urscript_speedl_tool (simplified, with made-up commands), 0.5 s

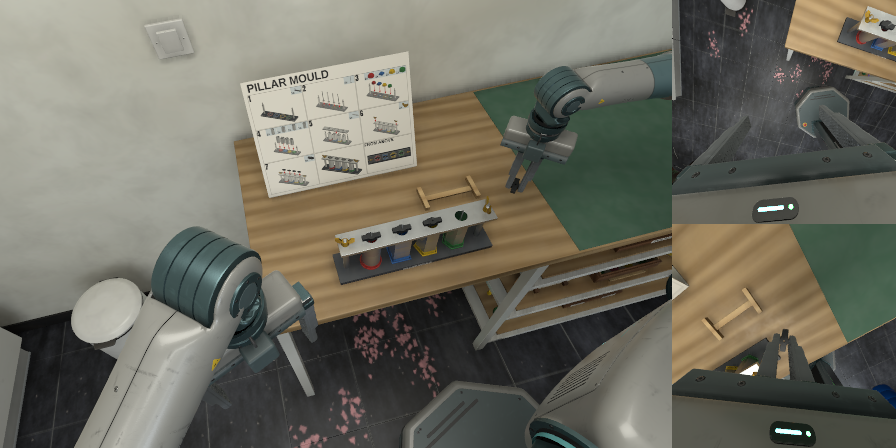R 377 768 609, 0 100 1, 89 0 -45, 16. L -121 567 155, 0 100 0, 79 0 62, 128. Base. Camera 897, -4 83 55, 100 5 0

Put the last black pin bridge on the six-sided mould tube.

right: speedl(in_tool([-0.189, -0.099, -0.065, -0.01, 0.01, 1.16]), a=5)
right: rq_move(255)
left: speedl(in_tool([0.000, -0.001, 0.000, 0.00, 0.00, 0.00]), a=5)
left: rq_move(0)
set_base([0.000, 0.000, 0.000])
